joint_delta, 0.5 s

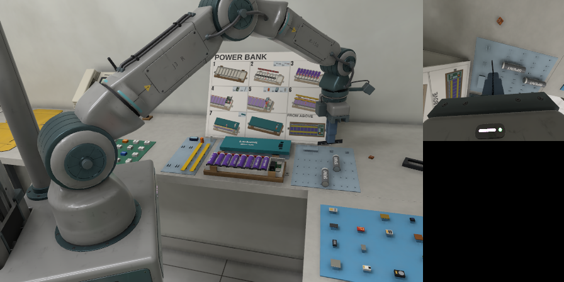R joints -23 56 -7 65 7 58 25, 679 223 61, 1 1 -100, -16 -99 -1, 1. Torso joints 526. Base. Camera 221 -528 501, 13 88 -46, 98 -19 -8

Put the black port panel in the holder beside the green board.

R582321636869396294007499 B500500500
